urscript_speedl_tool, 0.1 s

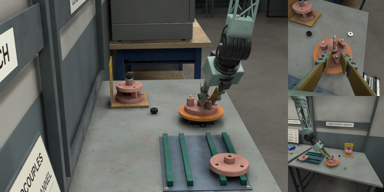R 242 582 1522, -14 78 61, 98 1 22, 34. Base. Camera 683, -1 35 94, 100 2 0

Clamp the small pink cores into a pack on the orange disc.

speedl(in_tool([0.054, -0.007, -0.124, 0.01, -0.06, -0.11]), a=5)
rq_move(206)
set_base([0.000, 0.000, 0.00])
